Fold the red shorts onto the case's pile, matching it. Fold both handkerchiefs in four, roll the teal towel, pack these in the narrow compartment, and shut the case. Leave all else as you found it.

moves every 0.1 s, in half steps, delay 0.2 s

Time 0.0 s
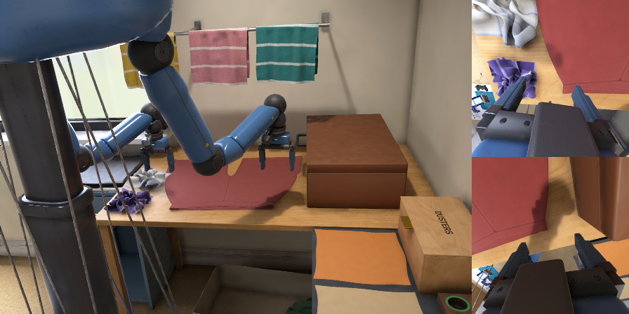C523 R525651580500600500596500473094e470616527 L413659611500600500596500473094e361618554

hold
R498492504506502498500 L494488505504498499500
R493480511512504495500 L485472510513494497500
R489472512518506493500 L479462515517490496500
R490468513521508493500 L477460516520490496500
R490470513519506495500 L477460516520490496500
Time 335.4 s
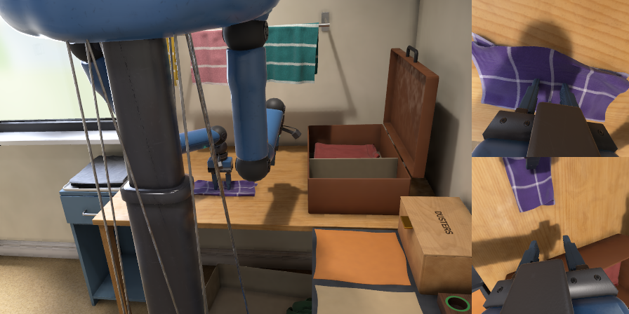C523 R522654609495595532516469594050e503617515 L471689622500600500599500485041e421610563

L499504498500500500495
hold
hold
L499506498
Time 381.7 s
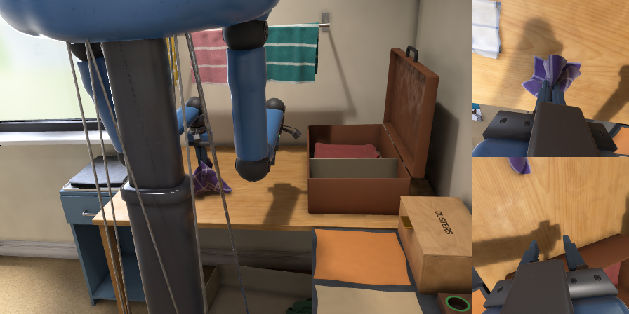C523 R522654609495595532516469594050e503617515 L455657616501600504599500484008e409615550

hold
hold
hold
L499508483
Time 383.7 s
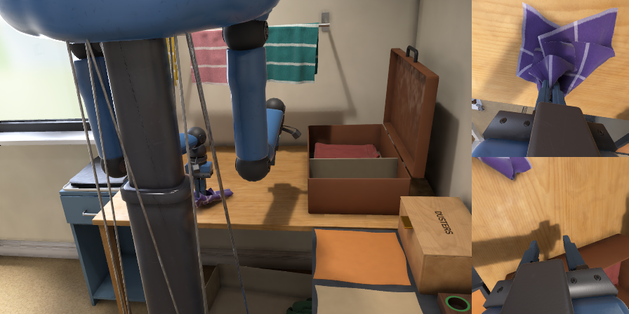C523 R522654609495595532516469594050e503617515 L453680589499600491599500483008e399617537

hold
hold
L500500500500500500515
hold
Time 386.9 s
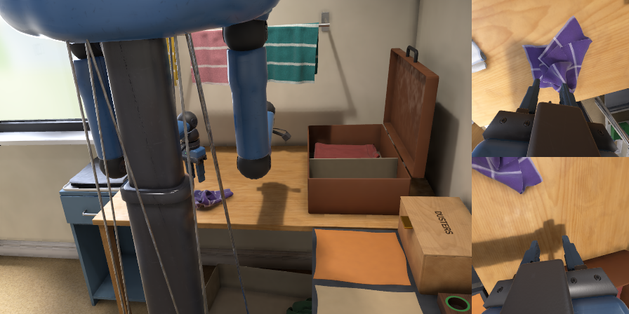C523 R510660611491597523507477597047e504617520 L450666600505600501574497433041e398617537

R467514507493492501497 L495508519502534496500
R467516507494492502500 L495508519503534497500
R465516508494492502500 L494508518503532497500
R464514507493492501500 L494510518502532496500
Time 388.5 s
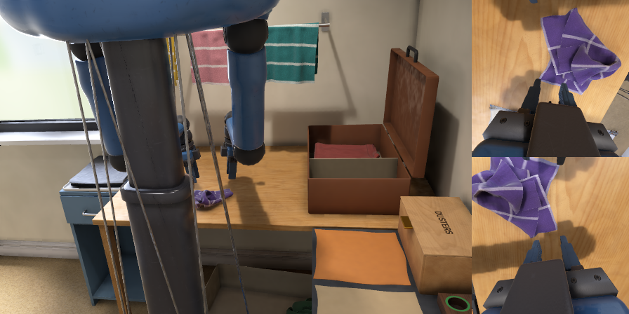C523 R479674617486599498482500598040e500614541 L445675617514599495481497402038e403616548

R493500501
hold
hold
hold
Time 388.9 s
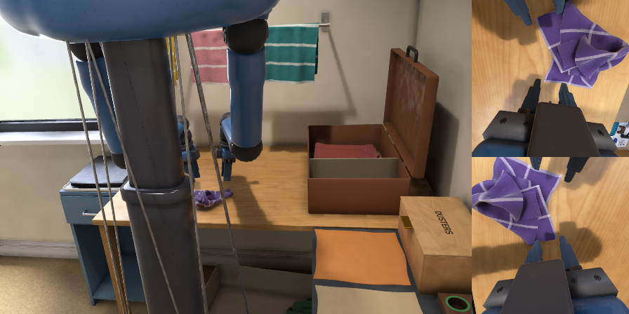C523 R476675618485599495479502598037e499613543 L444675619515599493470498405038e404616550

hold
R497510500 L502510499501500502500
R494520499500500497500 L502520499503500503500
R494524499 L502524499
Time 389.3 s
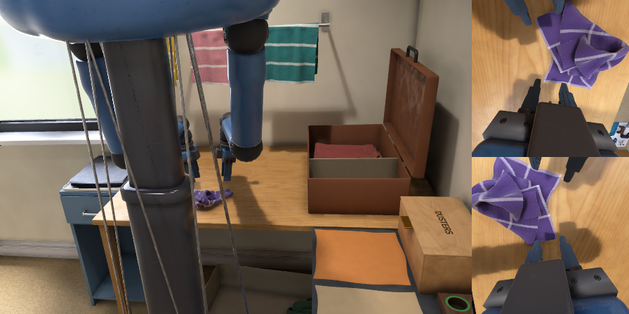C523 R476676618485599495480502598037e499613543 L444676619515599493470498405038e404616549

R494522499500500497500 L502524499501500502500
R496522498502500496500 L504522499503498503500
R494524499 L504524499503498503500
R497528500 L503528500
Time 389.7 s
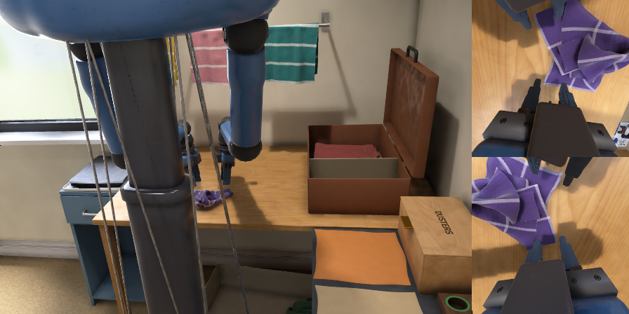C523 R475681618487599495480502598037e499613543 L445681618513599494470498405038e404616549

R500528500 L500528500
R500518500 L500518500
hold
hold
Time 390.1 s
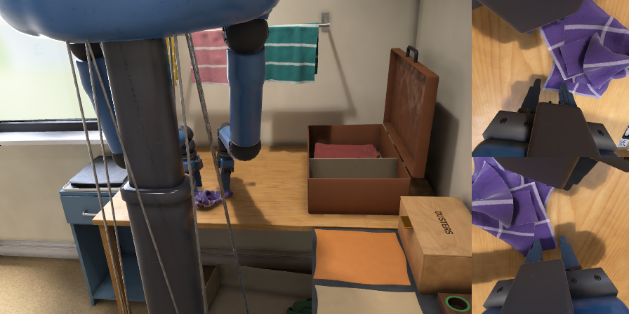C523 R474687618488599495480502598037e498613544 L445687618512599495471499404038e405616550

hold
R500500500 L499500498
R500502500 L500502500
R500504500 L500502500
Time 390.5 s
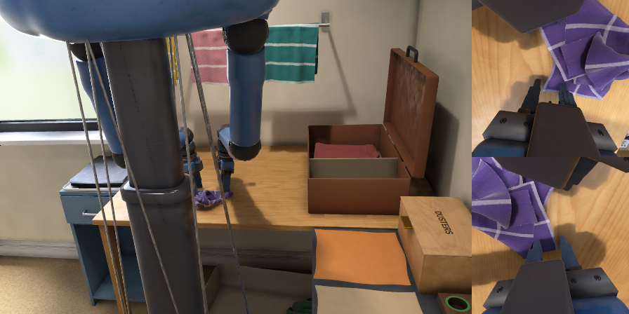C523 R474687618488599496480502598037e498613544 L445687618512599495471499404038e405616550

R500504500 L500502500
R499504498 L502502499
L502502499
hold
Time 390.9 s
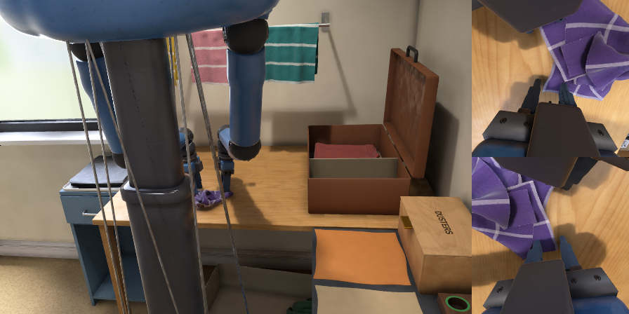C523 R474688618488599496480502598037e498613544 L445688618512599495471499404038e405616550

R500502500 L500502500
hold
hold
hold
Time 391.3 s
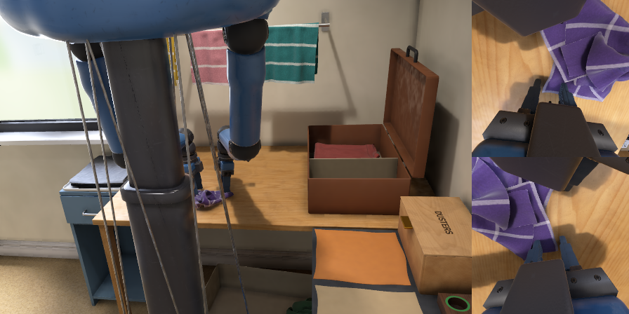C523 R474688618488599496480502598037e498613544 L446688618512599495471499404038e405616550

R500500500 L500502500
R500502500
R500504500 L500502500
hold
L500504500
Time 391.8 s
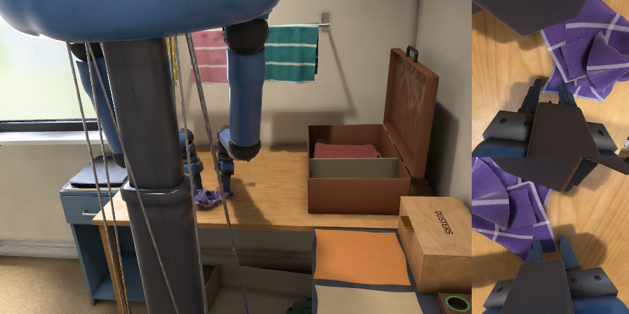C523 R474689618488599496480502598037e498613545 L446689618512599495471499404038e405616550

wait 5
R500504500500500500495 L502504499500500500494
hold
L500504500
L500504500500500500500
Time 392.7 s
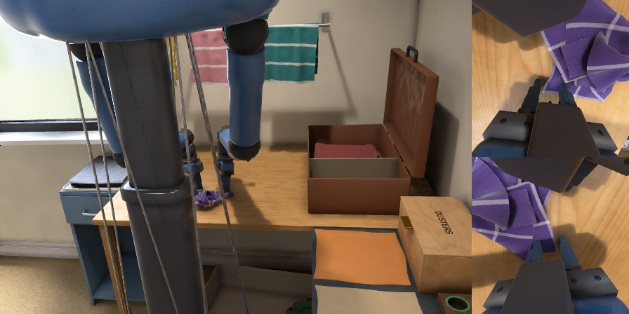C523 R474689618488599496480502598037e498613545 L446689618511599495471499404038e405616551

R500502500500500500494 L500504500500500500494
hold
R500504500
hold
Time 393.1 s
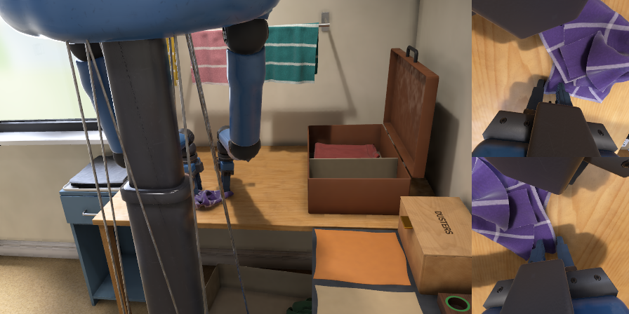C523 R474689618489599495480502598026e498613545 L446689618511599495471498404027e405616551

R500504500500498500494 L498504501502500499493
hold
R498504501501500502500
hold
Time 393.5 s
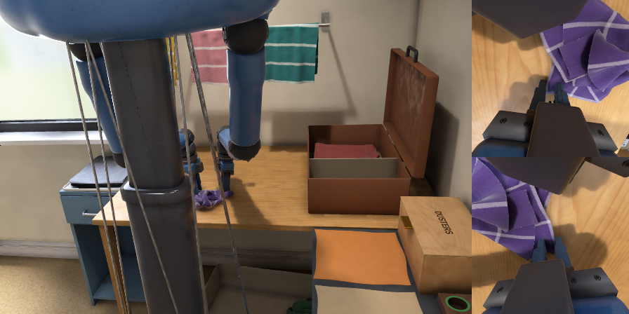C523 R474689618489599495479502598020e498613545 L446689618511599495471499404020e405616550

R500506500500500500494 L501504502500500500494
hold
R500504500
hold
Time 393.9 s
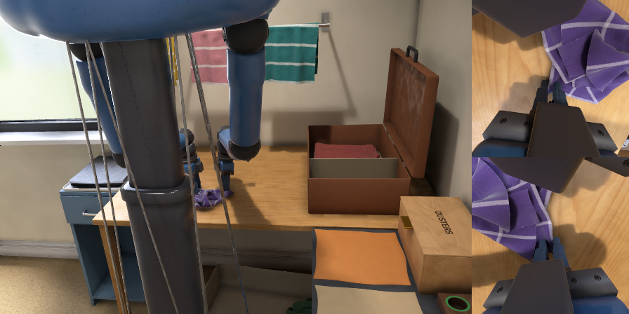C523 R474689618489599496479502598015e498613545 L446689618511599495471499404014e405616551

R500504500500500500493 L500506500500500500493
R500504500500500500493 L500506500500500500493
R500506500500500500495 L500504500500500500495
hold
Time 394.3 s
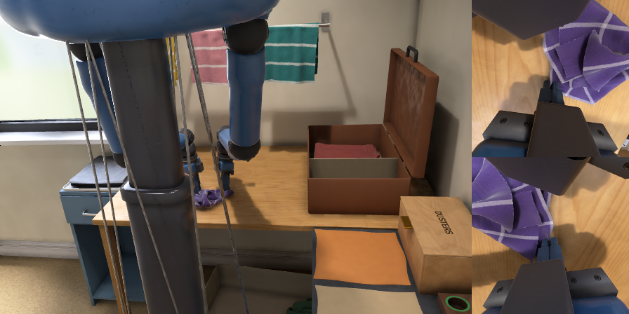C523 R474689618489599496479502598006e498613545 L446689618511599495471498404005e405616551

R500504500
hold
hold
L500506500
hold
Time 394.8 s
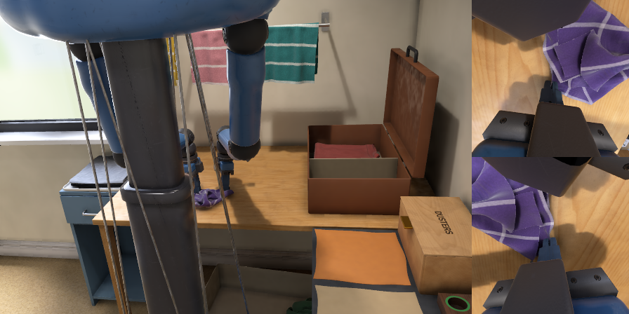C523 R474689618489599496479502598002e498613545 L446689618511599495471499404002e405616551

R500506500
hold
L500504500
hold
R500504500 L500506500
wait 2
R508484501504506502500 L494484505503498497500
R518462503507510502500 L489464512506496498500
R523450502507512502500 L486452514506496498500
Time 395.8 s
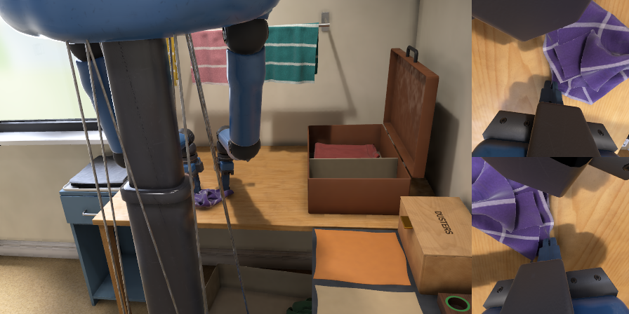C523 R474688618489599496480502598002e498613543 L446688618511599495471499404002e405616550

R523450502506514501500 L486450511506496498500
R521450503506514501500 L487450513507496499500
R522450505506512501500 L487450516507496499500
R521452506508512501500 L488450517506496498500
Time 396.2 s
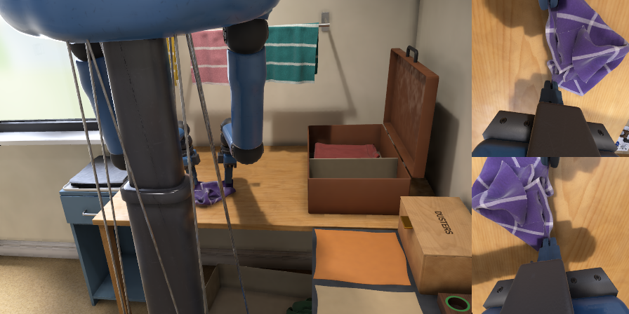C523 R479678619487599502490496599002e501615539 L443678621513599501474504404002e403616548

R520452509508512501500 L491450518507496499500
R520448512509510498500 L494448521510496500500
R518446516510508497500 L498446523510496500500
R517446520512506498500 L500446526512496498500
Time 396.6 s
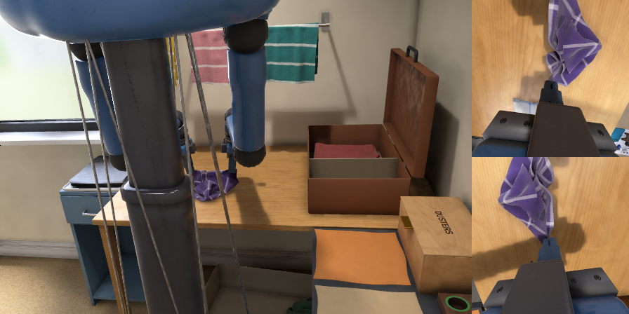C523 R484666621487599510499490599002e502615536 L440667625514599507477510403002e403616547

R516446523512506498500 L502446527512498498500
R518444524513506497500 L500444528513498500500
R518444524513506497500 L501444530513498500500
R516444523512506498500 L503444529513498500500
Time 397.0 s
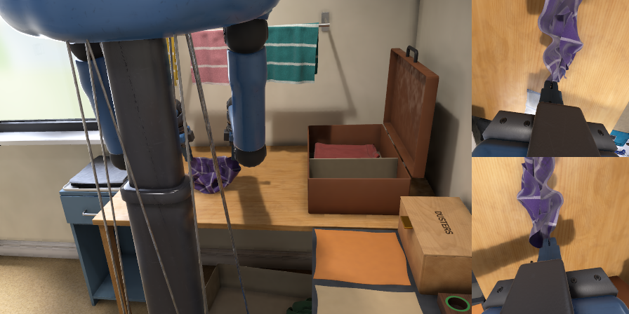C523 R487654625490598519503481598002e502615537 L440654631514598516479518404002e403616550

R516444523512506498500 L502444527513496500500
R518444522513506497500 L502444527513496497500
R518444522513506497500 L502444527513498497500
R516444523513506497500 L501444530513498500500
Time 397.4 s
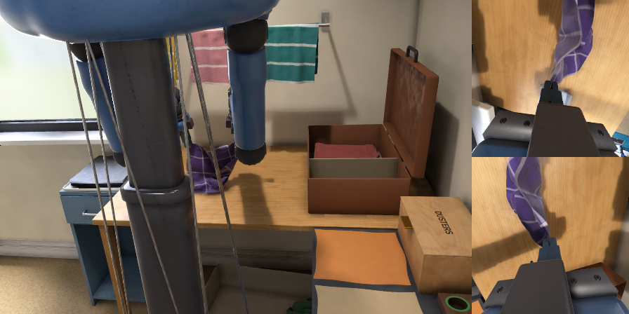C523 R491642630492596528507472596002e502614540 L441642637514596525482528406002e405615554

R516444523513506497500 L501444530513498500500
R516444523513506497500 L502444527513496500500
R518442524513506497500 L502442527513496500500
R518442522512506498500 L502444527512498498500
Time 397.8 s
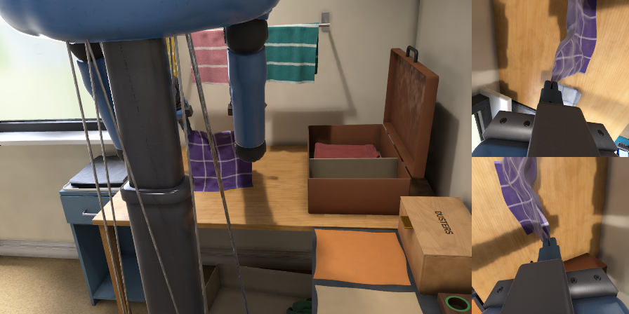C523 R495629635496592538511463592002e502613544 L441629644515593535483537409002e407614559

R517448520510506497500 L502446527512498498500
R510468512506504498500 L501468517507498499500
L499490506
L499498498503500500500
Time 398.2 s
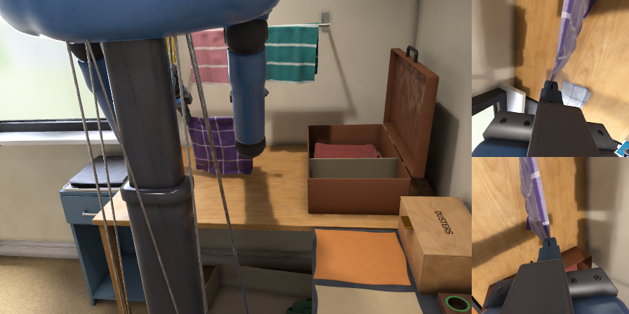C523 R498618640499589546514455588002e502612549 L441618649515589543486545412002e409612564

L499498498
L499500498500500500500
hold
hold
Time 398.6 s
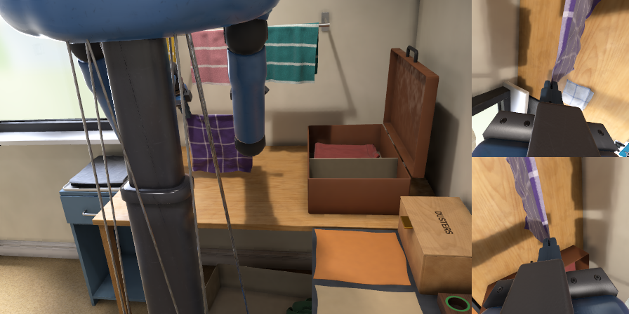C523 R499617640499589546514455588002e502612549 L441617650514589544486546412002e409612564

hold
hold
hold
hold
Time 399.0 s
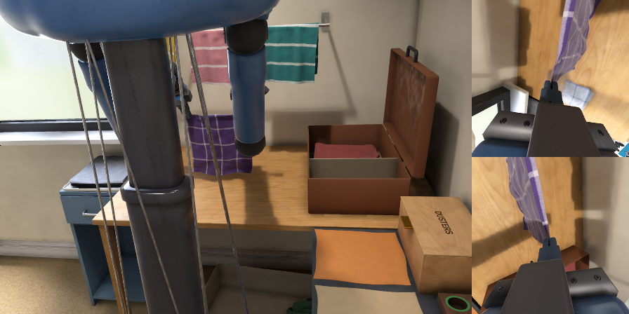C523 R499617640499589546514455588002e502612549 L441618650515589543486545412002e409612564

hold
hold
hold
hold
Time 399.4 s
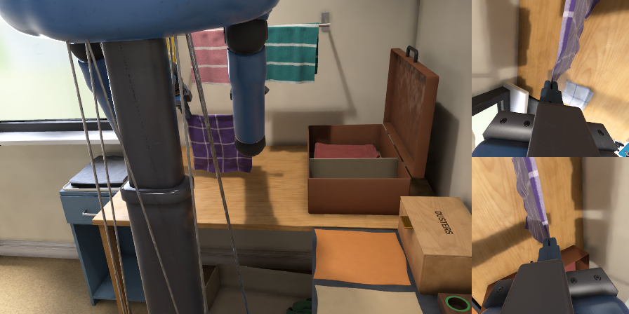C523 R499617640499589546514455588002e502612549 L441617650515589543486545412002e409612564

hold
hold
hold
hold
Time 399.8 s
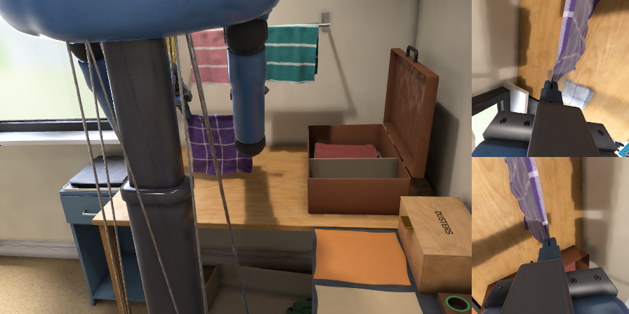C523 R499617640499589546514455588002e502612549 L441618650515589543486545412002e409612564

hold
hold
hold
hold
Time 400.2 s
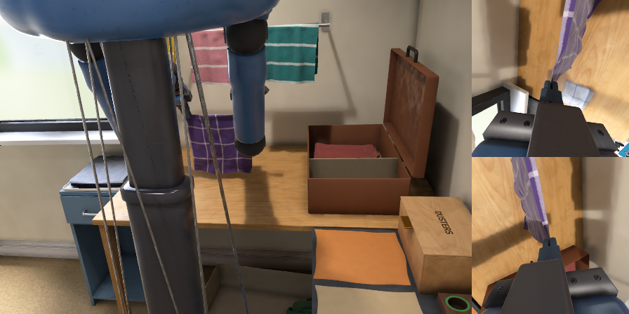C523 R499617640499589546514455588002e502612549 L441618650515589543486545412002e409612564

hold
hold
hold
hold
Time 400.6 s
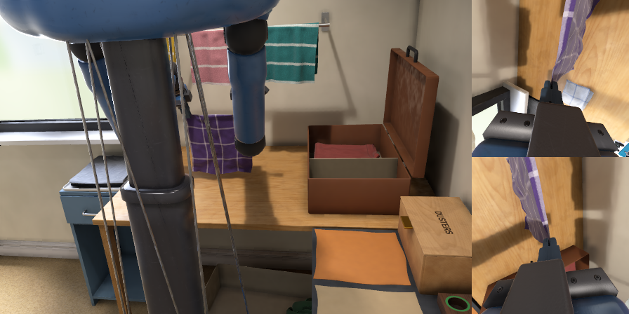C523 R499617640499589546514455588002e502612549 L441618650515589543486545412002e409612564

hold
hold
hold
hold
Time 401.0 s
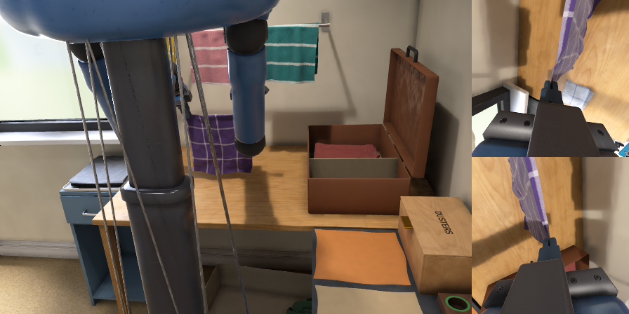C523 R499617640499589546514455588002e502612549 L441618650515589543486545412002e409612564

hold
hold
hold
hold
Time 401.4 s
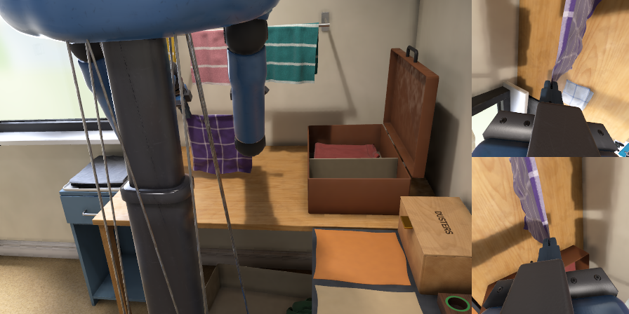C523 R499617640499589546514455588002e502612549 L441618650515589543486545412002e409612564

hold
hold
hold
R497498481503502500500 L497498481
R495498463504502499500 L492498462503500500500
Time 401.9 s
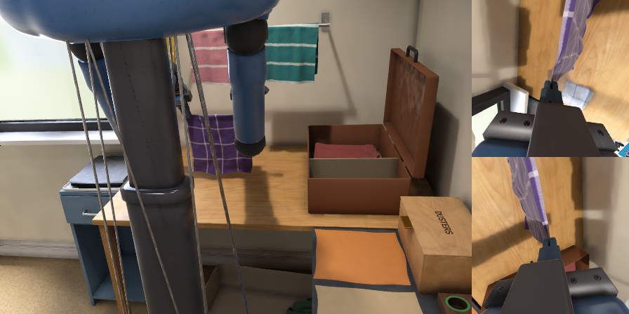C523 R499617640499589546514455588002e502612549 L441618650515589543486545412002e409612564

R493498454 L492498452
R493498451502500499500 L492496452503500500500
R492498452502500499500 L490498454
R493500457502500499500 L490500456503500500500
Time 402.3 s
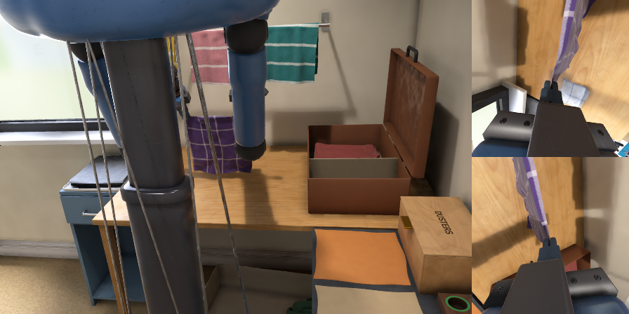C523 R497617632500588547514453587002e502614540 L440617642515588545486547413002e407614556

R494500458502500499500 L491500458
R494498455503500500500 L493500457
R494498455 L491498455502498499500
R494500455502502499500 L491498455
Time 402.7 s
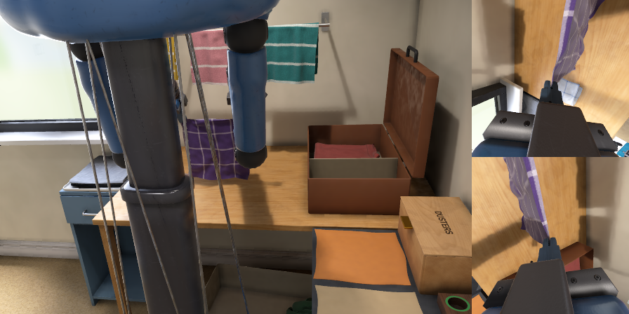C523 R496617623501587549514452586002e503616531 L438617632515587546485548414002e403616547

R493502457503502497500 L491500458503500500500
R494504461 L491504461
R496506467 L493508467
R497512471 L495512473
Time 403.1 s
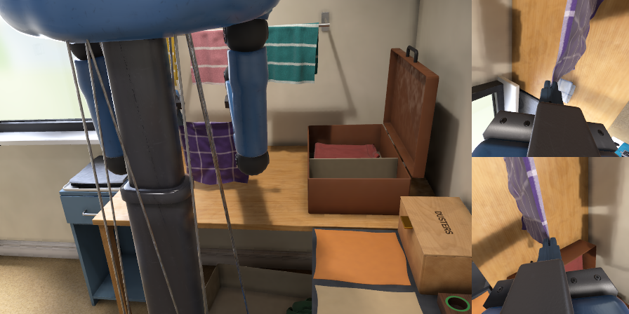C523 R494617613501586551514450585002e504617521 L436617622515587548486550414002e399617538

R498516478 L496516480
R498520486 L496520485
R502524496 L499524496
R502526506 L499526506498500501500
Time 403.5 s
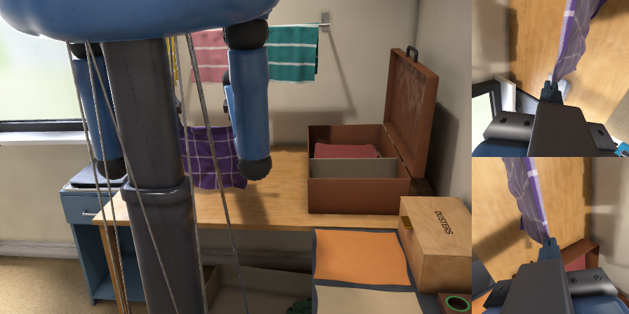C523 R493620607501586551514450585002e505617514 L436620616515587548486550414002e396617532

R504530515497500500500 L502528514
R505532522 L502532522497500500500
R505532527497500500500 L503532529
R506532532497500500500 L504532533497500500500
